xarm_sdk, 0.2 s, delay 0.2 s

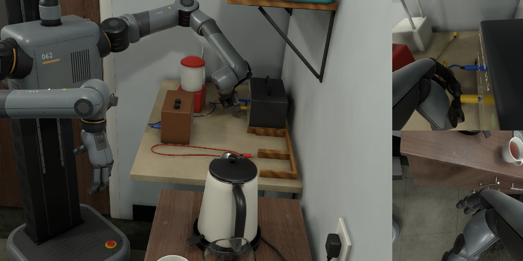R 503 -170 106, -55 -18 -82, 83 4 -56, 96, tips 17 -13 122, 29 106 124, 6 107 124, -18 107 121. L 419 541 33, 28 40 -87, 90 -42 9, 0, tips 16 -35 108, 24 -51 110, 6 -45 63, -14 -42 56. Base. Camera 1423 -713 798, -61 63 -48, 70 72 5
right.set_servo_cartesian([502.6, -169.9, 105.6, -145.5, 7.5, 97.6])
right.set_gripper_position(850)
right.move_thumb(16.8, -13.0, 121.8)
right.move_index(29.0, 105.7, 123.6)
right.move_middle(5.6, 107.1, 124.4)
right.move_ring(-18.0, 106.6, 121.2)
left.set_servo_cartesian([419.0, 540.6, 33.0, 173.8, -28.7, 67.9])
left.set_gripper_position(0)
left.move_thumb(15.7, -35.3, 107.6)
left.move_index(24.2, -50.9, 109.5)
left.move_middle(5.6, -44.8, 63.0)
left.move_ring(-13.5, -42.4, 56.3)
base.move(0.0, 0.0, 0.0)

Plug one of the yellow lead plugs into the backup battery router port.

right.set_servo_cartesian([503.0, -169.7, 105.4, -145.4, 7.5, 97.6])
right.move_thumb(16.8, -12.7, 121.9)
right.move_index(28.7, 105.6, 123.8)
right.move_middle(5.6, 106.9, 124.4)
right.move_ring(-18.0, 106.7, 121.7)
left.set_servo_cartesian([426.6, 545.6, 33.5, 173.6, -29.1, 68.0])
left.move_thumb(19.3, -49.3, 100.6)
left.move_index(23.3, -37.5, 99.7)
left.move_middle(5.6, -44.9, 63.1)
left.move_ring(-13.4, -42.5, 56.2)
base.move(-0.1, 0.0, 0.0)
